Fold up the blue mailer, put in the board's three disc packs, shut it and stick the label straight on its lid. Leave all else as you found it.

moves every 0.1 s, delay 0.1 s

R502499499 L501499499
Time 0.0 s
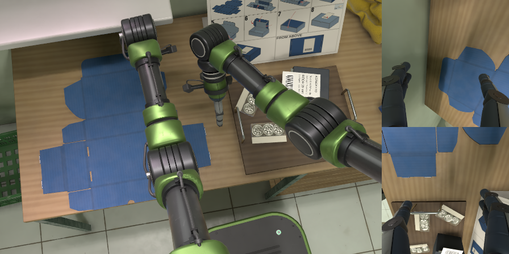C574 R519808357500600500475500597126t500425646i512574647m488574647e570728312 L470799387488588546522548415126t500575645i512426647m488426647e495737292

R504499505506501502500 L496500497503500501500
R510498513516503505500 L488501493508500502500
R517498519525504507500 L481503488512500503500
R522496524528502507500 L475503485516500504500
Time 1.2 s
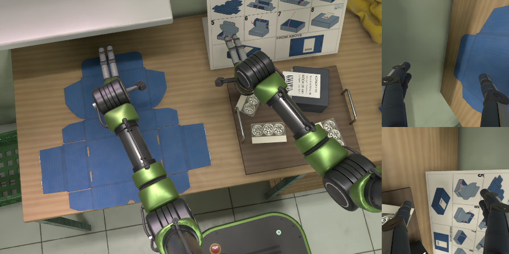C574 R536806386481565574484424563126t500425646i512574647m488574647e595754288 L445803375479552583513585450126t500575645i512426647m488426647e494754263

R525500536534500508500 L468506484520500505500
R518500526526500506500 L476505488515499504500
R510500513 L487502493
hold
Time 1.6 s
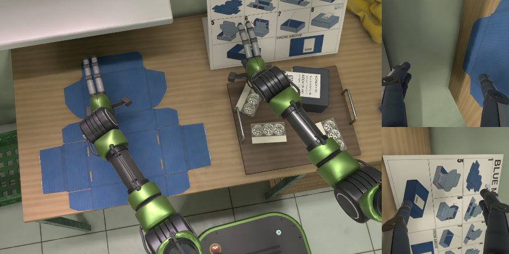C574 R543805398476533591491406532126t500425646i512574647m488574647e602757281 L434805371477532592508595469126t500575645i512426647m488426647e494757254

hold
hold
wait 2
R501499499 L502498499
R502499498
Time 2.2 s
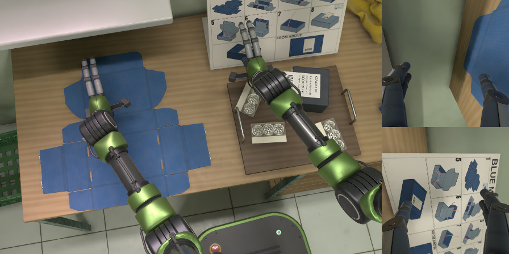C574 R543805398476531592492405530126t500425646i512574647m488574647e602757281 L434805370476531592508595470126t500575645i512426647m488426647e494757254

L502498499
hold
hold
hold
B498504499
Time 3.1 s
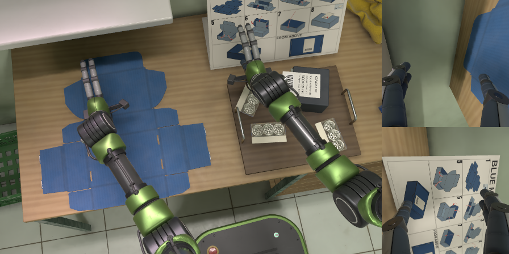C574 R541806395477531592493405530126t500425646i512574647m488574647e599757276 L432805368477531592507595470126t500575645i512426647m488426647e491757250

B473552491
B471556490
R500499500 B471559489
B471558489
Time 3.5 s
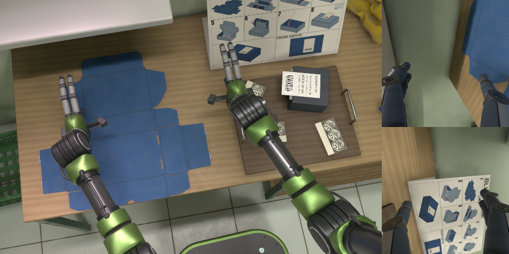C574 R527805379479531593493405530126t500425646i512574647m488574647e583757260 L417805355479531593507595470126t500575645i512426647m488426647e474757237

B472556490
B474551491
B478545492
B482535493
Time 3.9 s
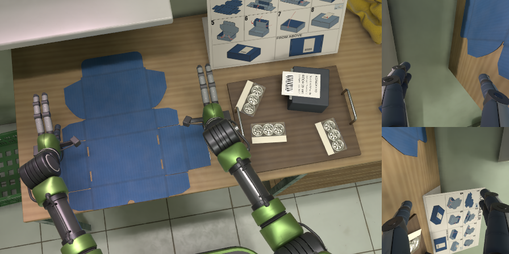C574 R511805363482531593494405530126t500425646i512574647m488574647e563757243 L401805342482531593506595470126t500575645i512426647m488426647e454757222

B487525495
B493513498
hold
hold
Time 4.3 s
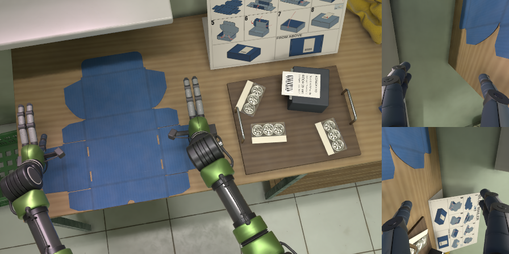C574 R504805355484531594494405530126t500425646i512574647m488574647e554757234 L393805336484531594506595470126t500575645i512426647m488426647e444757216

hold
hold
hold
hold
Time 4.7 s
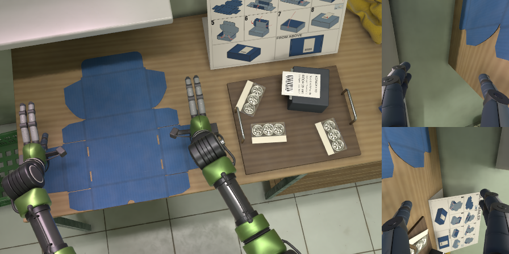C574 R505805357483531594495405531126t500425646i512574647m488574647e554757234 L394805337483531594506595469126t500575645i512426647m488426647e445757216

hold
hold
hold
hold
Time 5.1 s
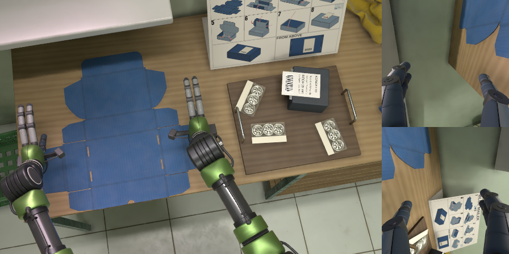C574 R504805356484531594494405530126t500425646i512574647m488574647e554757234 L393805336483531594506595470126t500575645i512426647m488426647e445757216

hold
hold
R501501499 L500501499
R501508499e499508502 L501508499e499508502
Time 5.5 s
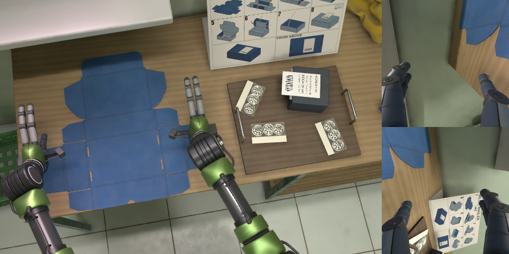C574 R504805356484531594494405530126t500425646i512574647m488574647e554757234 L393805337483531594506595469126t500575645i512426647m488426647e445757216

R501517499e499517502 L501517499e499517502
R501524499e499524501 L501524499e500524501
R500523500e499525501 L501523500e500526501
R500517500e499520501 L501516500e500520501
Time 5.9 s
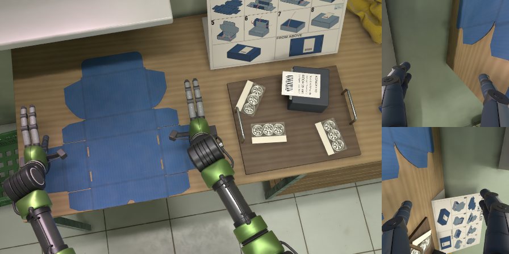C574 R504810356484531594494405531126t500425646i512574647m488574647e554762234 L393810337483531594506595469126t500575645i512426647m488426647e444762216

L501508499
hold
hold
hold
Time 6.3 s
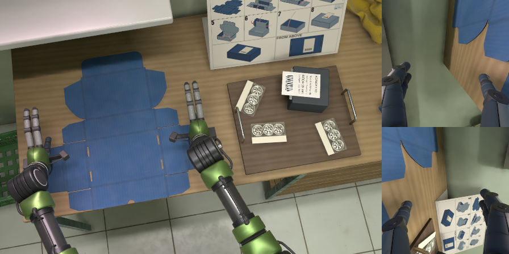C574 R504814356484531594494405530126t500425646i512574647m488574647e554767234 L393815337483531594506595469126t500575645i512426647m488426647e445767216

R501500499
hold
R501503499 L500502500
R500511500 L499510499
R499517501 L499516499
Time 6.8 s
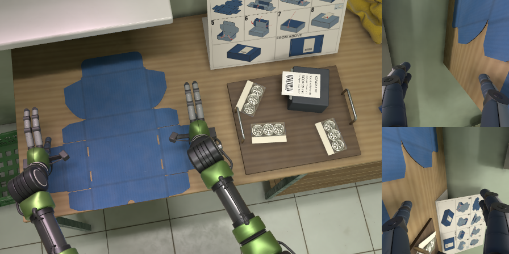C574 R504815356483531594494405530126t500425646i512574647m488574647e554767234 L393815337483531594506595469126t500575645i512426647m488426647e445767216

R499517500 L499517498
R500512499 L500512499
L501506498
hold
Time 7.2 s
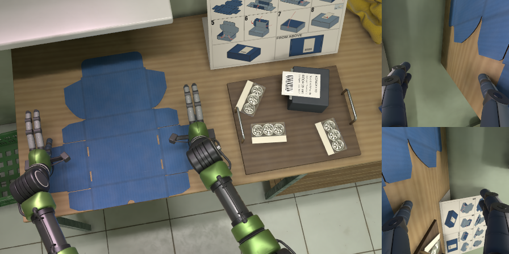C574 R504820356484531594494405530126t500427646i512574647m488574647e553766236 L393820337483531594506595470126t500573646i512426647m488426647e444766217

R501503500t500496498 Lt500504498
Rt500495498
Rt500494498 Lt500506498
R502502494499500500500t500493497 L502502494499500500500t500506498
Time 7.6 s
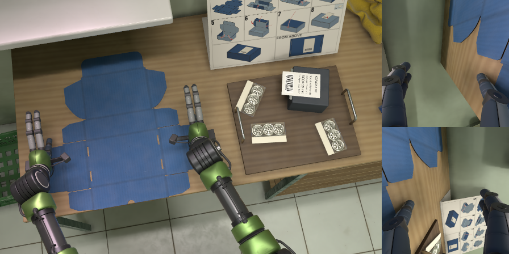C574 R504820356483531594494405530126t500429647i512574647m488574647e553766236 L393820336483531594506595470126t500572647i512426647m488426647e444766217

R504502481497500500500t500492497 L504501481497500500500t500507497
R506501467495500499500t500492496 L507501467494500499500
R508501457493499499500t500491496 L508500457493500499500t500509496
R509500454493499499500t500490495 L509500454492500499500t500509496
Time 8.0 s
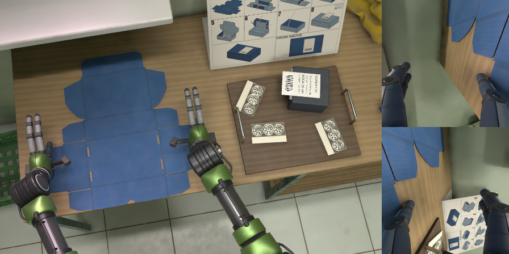C574 R504820352484534593494406533126t500429647i512574647m488574647e555768232 L394820332483533593506594467126t500571647i512426647m488426647e446768213

R509500454492500499500t500490496 L508500454492500499500t500509496
R507501458492500498500t500491496 L508501458492500498500
R506502466493500498500t500492496 L506501466493500498500
R504503476494500499500 L505502475494500499500
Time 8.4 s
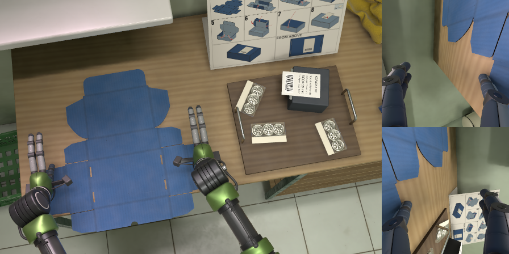C574 R507820337484542589493409541126t500425646i512574647m488574647e561770222 L396820317484542589507591459126t500575645i512426647m488426647e451770203

R503503486 L503502485t500506497
R502502493t500493497
hold
hold
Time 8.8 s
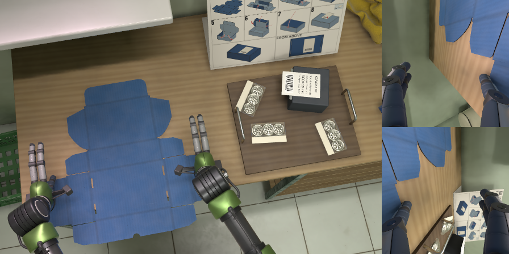C574 R508820331484546587492411545126t500424645i512574647m488574647e562771218 L398820311484546587508589455126t500576645i512426647m488426647e453771199

R501496503t500498498i500498500m500498500 L503487499494502500500t500501499i500503500m500503500
R500490508t500510500i500489500m500489500 L507475498489504501500t500490500i500511500m500511500
R498484514500498499500t500513501i500488500m500488500 L515475491486511506500t500486501i500512500m500512500
R497483516500496499500t500514501i500489500m500489500 L523488482485518510500t500487501i500511500m500511500
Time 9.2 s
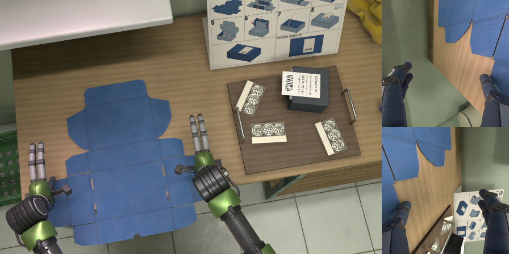C574 R508819332484547587492411546126t500426645i512569647m488569647e562771219 L398817311486551585507586449126t500574645i512431647m488431647e453771200

R497488515502490499500t500512500i500490499m500490499 L529501474484523512500t500488500i500511500m500511500
R497494512504485500500t500511500i500489500m500489500 L532506472484524513500t500489500i500511500m500511500
R497500509505481500500t500511500i500489500m500489500 L533508470484524513500t500489500i500511500m500511500
R496503508505481499500t500511500i500488500m500488500 L533508471484525513500t500489500i500511500m500511500
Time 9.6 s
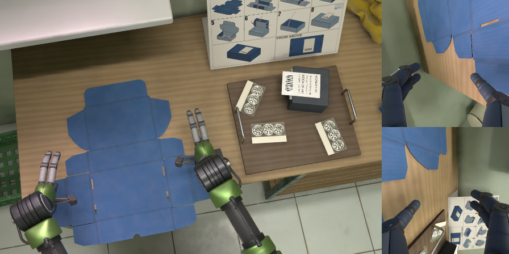C574 R507815338476545586486411543094t500443646i512554647m488554647e561770222 L407816303498565576483574435093t500557646i512446647m488446647e455771198

R496506506504481499500t500511500i500489500m500489500 L533508471484525513500t500489500i500511500m500511500
R496506506504482499500t500511500i500488500m500488500 L532508472484525513500t500489500i500510500m500510500
R497506505504482499500t500511500i500488500m500488500 L532509472484525513500t500494500i500505500m500505500
R497506505504482499500t500512500i500488500m500488500 L532509472485525513500t500498500
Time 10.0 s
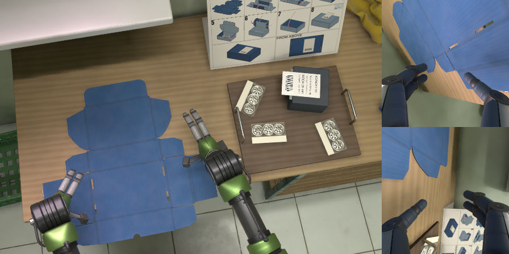C574 R504817340457541580477409534067t500457646i512541647m488541647e561770224 L419819293507579561452556432067t500543646i512459647m488459647e458771192

R497506505504481499500t500503500i500498500m500498500 L533509472485524513500t500495499i500504499m500504499
R497506506504482499500t500511497i500491498m500491498 L533509472485524512500t500486498i500511499m500511499
R496506506504482499500t500503499i500498499m500498499 L533509472484524512500t500496500i500503500m500503500
R496506506504482499500t500511498i500492499m500492499 L533509472484525513500t500504500i500497500m500497500
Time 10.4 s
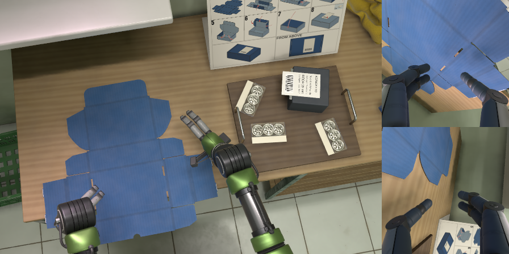C574 R503819342440538571469408523047t500467645i512531646m488531646e561769227 L431822283509590542426534442053t500535645i512465646m488465646e460771186

R496506506504482499500t500499501i500501501m500501501 L534509472484525513500t500507501
R496505506505482500500t500505500i500496500m500496500 L533510472485524513500
R496506505504482499500t500496501i500502501m500502501 L529514475487521511500
R496506506504481499500 L524517479489518508500
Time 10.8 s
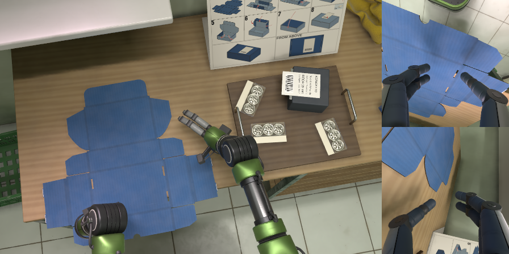C574 R501821344426535558465407511037t500473645i512527646m488527646e561768233 L443826273504598521408511463059t500539645i512463646m488463646e459771182

R496506506504481499500 L515519487493512505500
R495506506504482499500 L508519493496506502500
R495506506504482499500i500501500m500501500 L503517497
R495505506504482499500 L501516499
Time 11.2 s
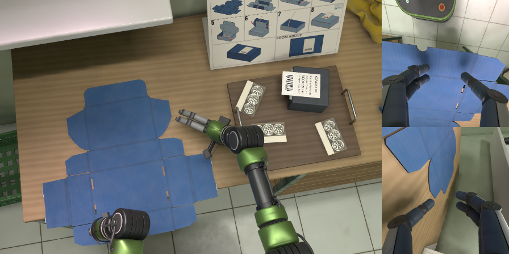C574 R499824346415533541463407498041t500470645i512528647m488528647e560765242 L449832268498599510402500478060t500539646i512462646m488462646e458770180

R495505506504481499500 L500515499
R495505506504483499500 L500514499
R497503504503488499500 L500510499
hold
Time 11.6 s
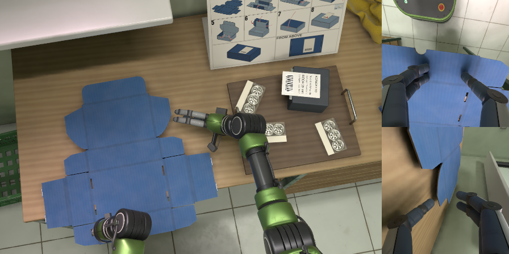C574 R497826348408532523464408485042t500470645i512529647m488529647e558760254 L449838268499599510402501479059t500539646i512462646m488462646e458771181

Lm500500501
hold
hold
hold
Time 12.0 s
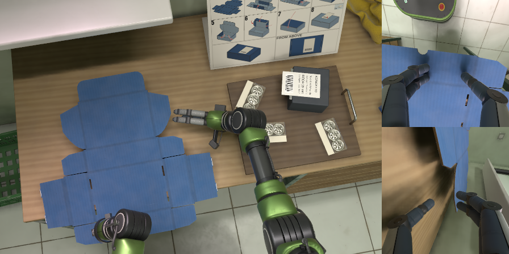C574 R496826349407532519464408482042t500470645i512529647m488529647e558759257 L449839268499599510402501478059t500539646i512462646m488462647e458771181

hold
hold
R499499500
Lm500499500
